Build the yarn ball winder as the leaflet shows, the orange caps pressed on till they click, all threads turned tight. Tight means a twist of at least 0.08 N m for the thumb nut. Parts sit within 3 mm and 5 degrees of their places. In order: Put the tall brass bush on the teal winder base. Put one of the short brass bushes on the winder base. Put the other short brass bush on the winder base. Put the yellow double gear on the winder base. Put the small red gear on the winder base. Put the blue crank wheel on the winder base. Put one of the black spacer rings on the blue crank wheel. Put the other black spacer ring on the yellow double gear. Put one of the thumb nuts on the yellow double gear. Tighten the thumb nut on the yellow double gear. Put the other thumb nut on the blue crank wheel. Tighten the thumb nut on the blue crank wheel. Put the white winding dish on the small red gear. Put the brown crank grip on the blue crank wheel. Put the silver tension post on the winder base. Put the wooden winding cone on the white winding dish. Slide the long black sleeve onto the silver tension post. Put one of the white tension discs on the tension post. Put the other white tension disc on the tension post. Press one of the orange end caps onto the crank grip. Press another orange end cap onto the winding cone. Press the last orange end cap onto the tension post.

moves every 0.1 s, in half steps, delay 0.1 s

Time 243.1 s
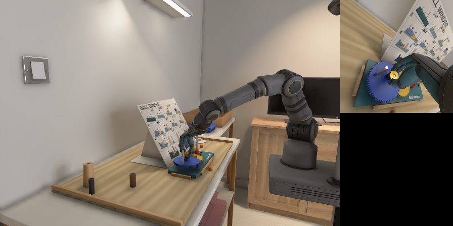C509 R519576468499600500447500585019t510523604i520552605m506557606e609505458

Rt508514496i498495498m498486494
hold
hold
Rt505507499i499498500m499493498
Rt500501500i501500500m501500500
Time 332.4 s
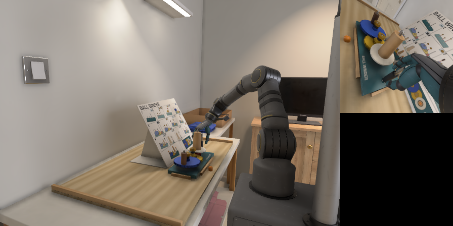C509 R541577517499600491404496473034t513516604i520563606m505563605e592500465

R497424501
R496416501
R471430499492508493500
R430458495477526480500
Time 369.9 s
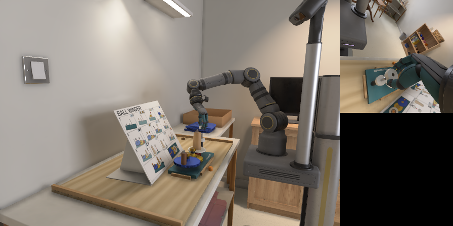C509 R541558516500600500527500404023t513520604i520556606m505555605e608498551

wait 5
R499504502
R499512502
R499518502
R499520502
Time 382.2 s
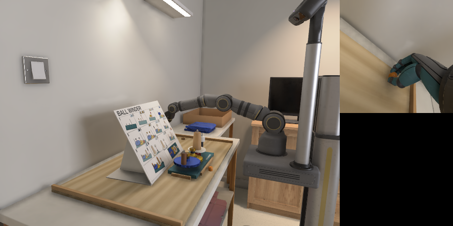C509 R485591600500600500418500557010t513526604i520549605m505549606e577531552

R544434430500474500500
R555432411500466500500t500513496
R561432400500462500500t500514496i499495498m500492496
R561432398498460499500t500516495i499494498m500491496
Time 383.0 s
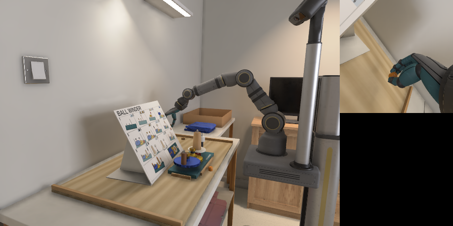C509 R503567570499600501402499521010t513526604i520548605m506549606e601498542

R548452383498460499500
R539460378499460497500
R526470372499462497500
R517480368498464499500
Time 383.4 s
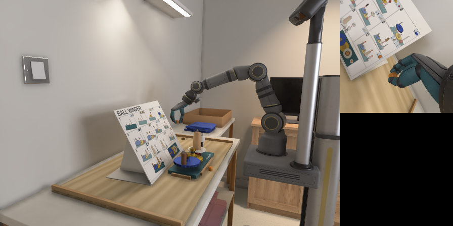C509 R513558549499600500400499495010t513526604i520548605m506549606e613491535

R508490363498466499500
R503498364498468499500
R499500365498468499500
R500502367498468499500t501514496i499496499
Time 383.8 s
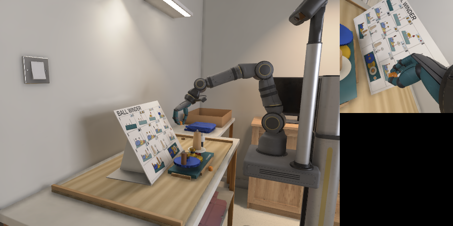C509 R515556524500600500404500473010t513526604i520548605m506549606e615490530

R498500367500468500500t501512497
R499500365500468500500t501510497i499497499m498492496
R499500365500468500500t501511497
R501502365498468499500
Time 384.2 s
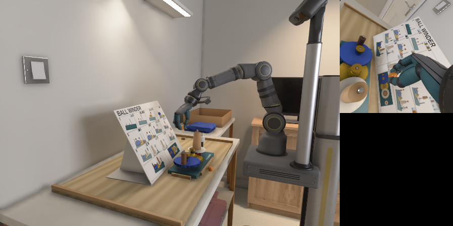C509 R515556498500600501411500454010t513526604i520548605m506549606e612491528

R500502367498468499500m500493497
R500504369497468501500
R500508382499472502500t500513496i499496498
R499516403499478502500t500514495i499495498m500491496
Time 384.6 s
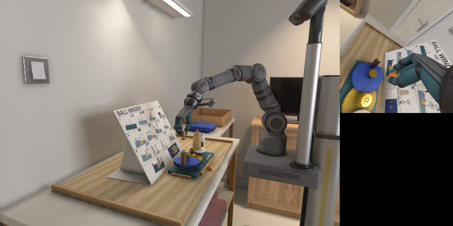C509 R515557473500600500422501437010t514526604i520549605m505549605e603494525

R500524443500486500500t501516495i499494498
R501526477t500513496i499496499m499492496
R501518498t500510497i500497499
R499508502497500501500
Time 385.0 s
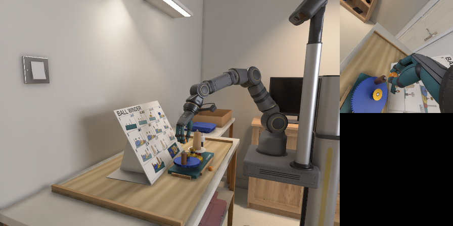C509 R515561460500600501430501429010t513526604i520548605m506549606e597498521

Rm500493497
hold
R501498503
hold
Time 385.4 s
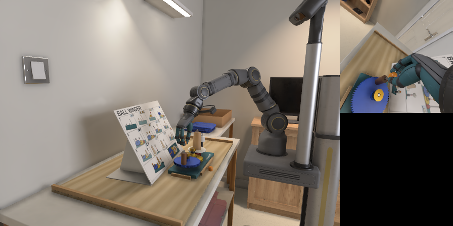C509 R515562460500600500430500429010t513526604i520549605m505549605e596498522

hold
hold
R501498504
hold
hold
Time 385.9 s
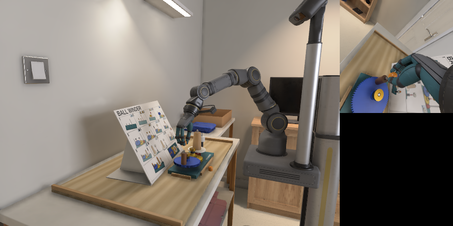C509 R515562460500600500430500429010t513526604i520549605m506549606e596498522

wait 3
R499498502
hold
hold
R502504501
R502512501
R500518500
R500520500
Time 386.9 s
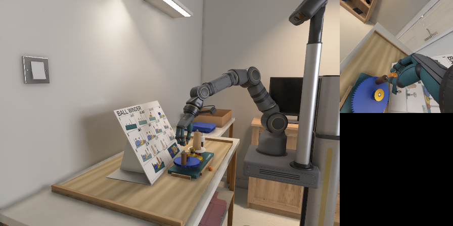C509 R515563460500600500430500429010t513526604i520549605m506549606e596498522

R499516502
R501512503
R499506502
R499504502
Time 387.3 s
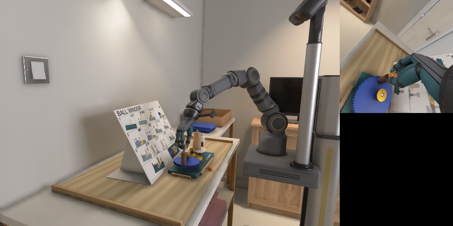C509 R515566460500600500430500429010t513526604i520549605m506549606e595499522

R497502501
R497502501
R499502502
R501504503t499511497i499498499m499492496
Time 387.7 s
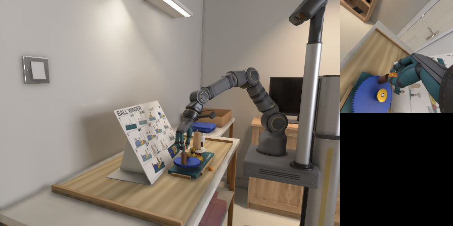C509 R515567460500600500430500429010t513526604i520549605m506549606e595499521

R501504503
R501504503
hold
hold
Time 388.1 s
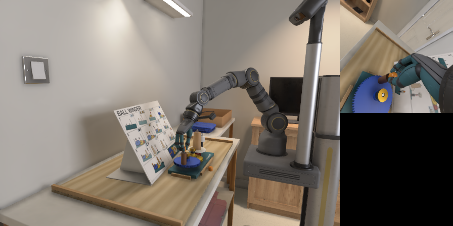C509 R515568460500600500430500429010t513526604i520549605m505549605e595499522

R501500503
hold
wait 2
R499500502
R499504502
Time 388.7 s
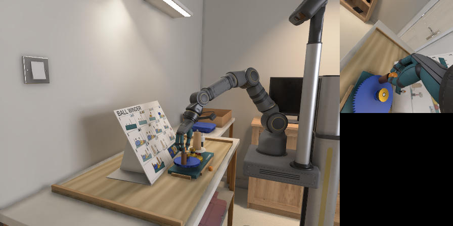C509 R515568460500600500430500429010t513526604i520549605m505549605e595499522

R499508502
R501514503
R501516503
R501516503
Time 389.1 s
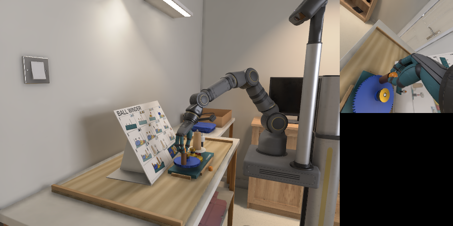C509 R515570459500600500430499429010t513526604i520549605m505549605e594499522

R501514504t499512496i499496499m499490495
Rt500514496i499494499
Rt500514495i499494498m500489495
hold
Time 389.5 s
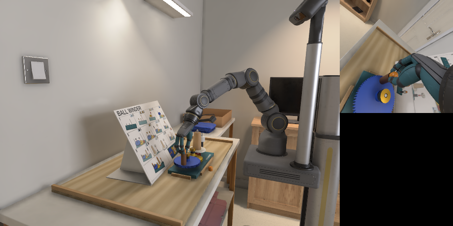C509 R515571459499600500430499429009t513527604i520549605m504549605e594500521

Rt499514495
hold
hold
R501504504
R501496504
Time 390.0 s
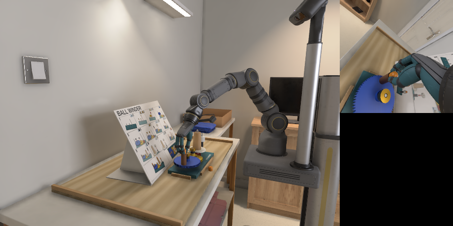C509 R515571459499600500430499429009t514527604i520549605m506549605e594500521

R501490504
R501486504
Rt499512496i499496499m498490495
Rt499510497i500498500m498491496
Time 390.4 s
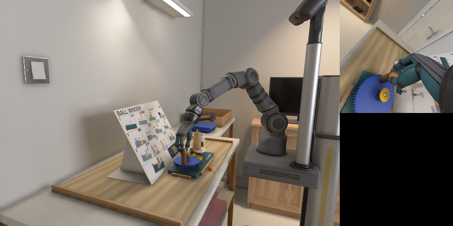C509 R515569460500600500430500429010t513526604i520549605m506549605e594500522

Rt499512496m499491496
Rt500514496i499497499
Rt500516494i499496498m500490495
Rt500512497i499497499m500493497
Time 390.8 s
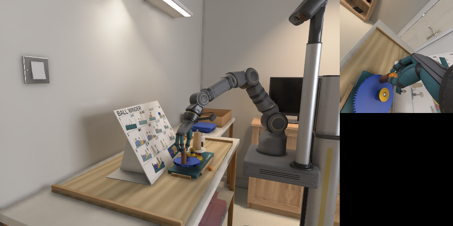C509 R515569460500600500430500429010t513525604i520548605m505548605e594499522

Rt500504499i500499500m500498499
Rt500499500i500501500m499501500
Rt500499500i500502500m499502500
Rt500499500i500503500m500502500
Rt500498500i500503501m500502500
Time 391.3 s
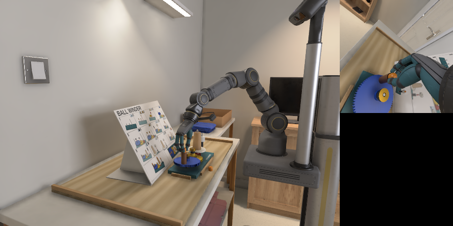C509 R515569460500600500430500429013t513523605i520549605m505550605e594499522

Rt500495500i500508501m500507500
Rt500493500i500510500m500510500
Rt500496500
hold
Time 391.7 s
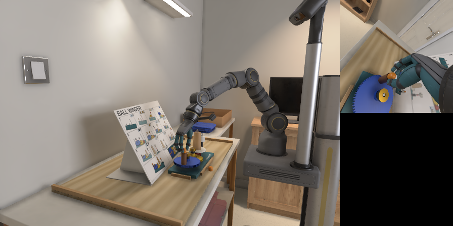C509 R515569460500600500430500429024t513519605i520556606m505556605e594499521

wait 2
R501498503
hold
R501496503
R499488502
R501474504
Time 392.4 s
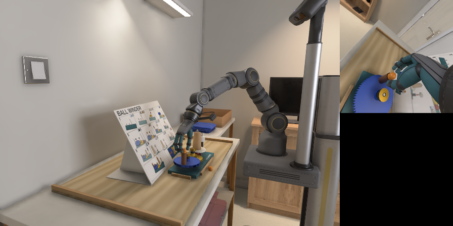C509 R515569460500600500430500429031t513517605i520561605m505561605e595499522

R501456515500498500500
R502448532500496500500
R502462570500492500500
R502484606500488500500
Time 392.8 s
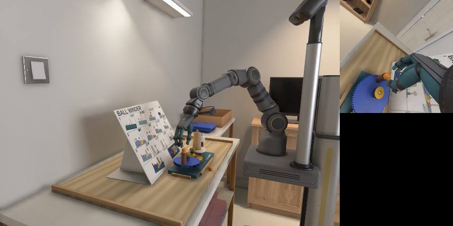C509 R515562462500600500430500428031t513517605i520561605m505561605e597498523

R505502630500486500500
R508508633500486500500
R516514634501486498500
R523518632501484498500e527500558
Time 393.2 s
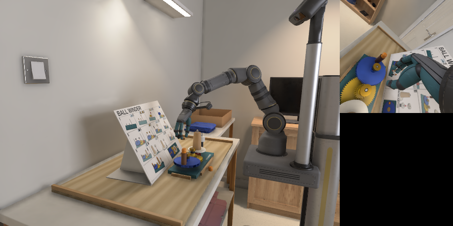C509 R516561483499600500436499423031t513517605i520561605m505561605e602495533

R533524629501484498500
R540528625500486500500
R550534620501488498500
R558540616501488498500
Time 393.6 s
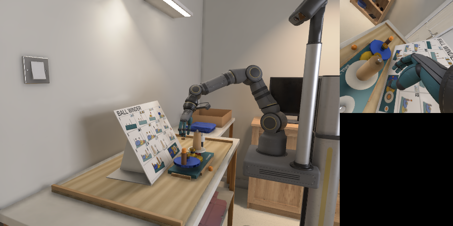C509 R521565507499600500444499417031t513517605i520561605m505561605e607495543

R562544611501488498500
R565546608501488498500
R568546607501488498500
R566544606501488498500
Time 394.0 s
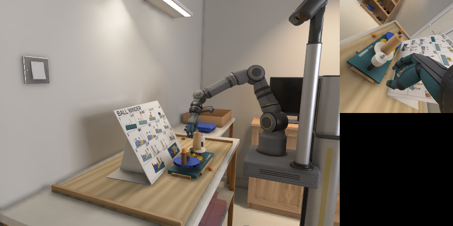C509 R532573528500600500451499413031t513517605i520561605m505561605e614495549

R561540596500490500500
R552536583500492500500
R537528559501494498500
R523518537
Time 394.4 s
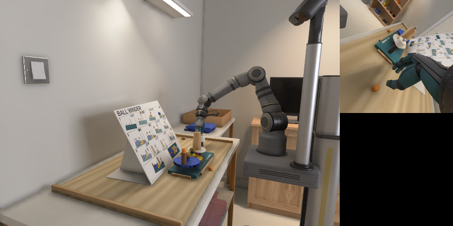C509 R543581546499600499456499410031t513517605i520561605m505561605e619496555

R511510518
hold
R499500502502498501500
hold
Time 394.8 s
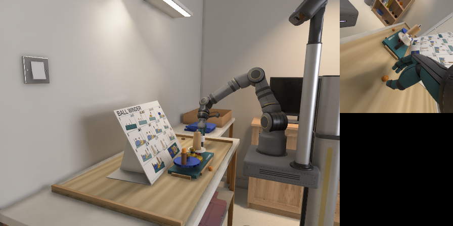C509 R547583551500600499458500409031t513517605i520561605m505561605e620497557

hold
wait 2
R500500500
R498500499
hold
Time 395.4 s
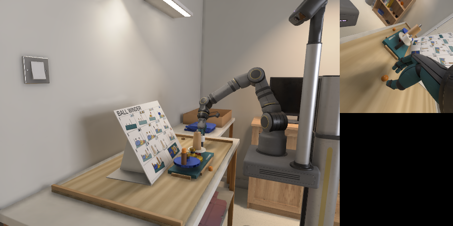C509 R546583551500600500459500409031t513517605i520561605m505561605e620497557

hold
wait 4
R500508500
R503518499
R503532499
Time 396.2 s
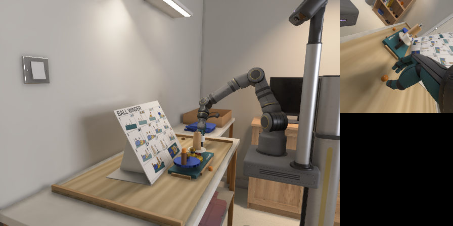C509 R546584551500600500459500409031t513517605i520561605m505561605e619497557

R500540500
R500538500
R500530500
R500520500
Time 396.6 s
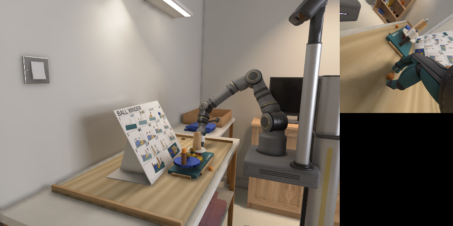C509 R546591550500600500459500409031t513517605i520561605m505561605e618500560

R499516502
R499510502
hold
hold
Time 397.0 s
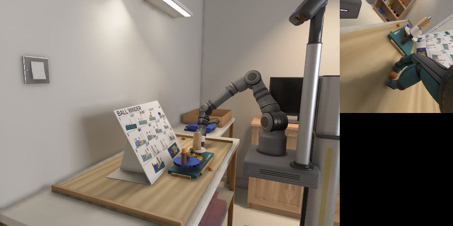C509 R546593550500600500459500409031t513517605i520561605m505561605e617501562

R499502502t500504500i500498500m500497500
R499498502t500506500i500496500m500495500
hold
Rt500506500i500495500m500495500
Rt500505500i500496500m500495500
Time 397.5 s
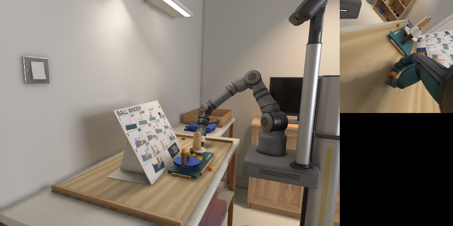C509 R546593551500600500459500409022t513522605i520557605m505557605e617501562

Rt500504500i500496500m500495500
Rt500505500i500495500m500495500
Rt500505500i500495500m500495500
Rt500501500i500495500m500499500
